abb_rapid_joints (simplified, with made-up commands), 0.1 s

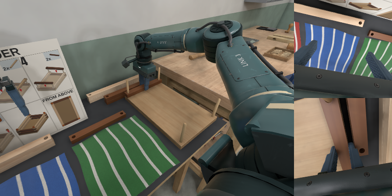R joints 106 46 -123 61 -69 76 -81, 565 -414 38, 0 1 -100, 100 0 0, 25. L joints 109 23 -91 86 108 -97 64, 475 73 192, 0 0 -100, 0 -100 0, 110. Torso joints 283. Base. Head -39 38. Camera 96 -54 424, 61 -50 -61, -63 -78 0
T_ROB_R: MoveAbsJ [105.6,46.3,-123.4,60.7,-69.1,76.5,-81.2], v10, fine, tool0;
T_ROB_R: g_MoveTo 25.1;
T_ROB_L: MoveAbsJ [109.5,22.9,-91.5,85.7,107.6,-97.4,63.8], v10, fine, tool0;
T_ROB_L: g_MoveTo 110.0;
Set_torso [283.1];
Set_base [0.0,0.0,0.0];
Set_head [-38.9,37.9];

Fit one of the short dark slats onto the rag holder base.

T_ROB_R: MoveAbsJ [105.4,46.2,-123.4,60.6,-69.2,76.3,-81.2], v30, fine, tool0;
T_ROB_R: g_MoveTo 15.2;
